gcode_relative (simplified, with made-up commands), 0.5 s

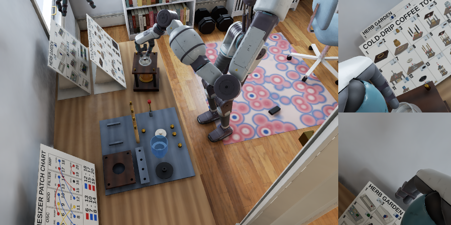R 817 -219 463, 0 0 -100, 100 0 0, 119, tips 21 -14 152, 30 130 154, 6 130 155. L 557 -61 214, 6 0 -100, -97 25 -5, 3, tips 23 -42 153, 24 -75 155, 8 -56 79. Base. Camera 881 1011 1162, -24 -55 -80, -91 41 -1

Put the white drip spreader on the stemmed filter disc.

T2 G91 G1 X-0.1 Y0.2 Z2.6 A0.0 B0.0 C0.0 S4.2
T2 M100 (thumb) -1.2 1.9 -0.2
T2 M100 (index) 0.1 -1.6 0.0
T2 M100 (middle) 0.1 -0.4 10.1
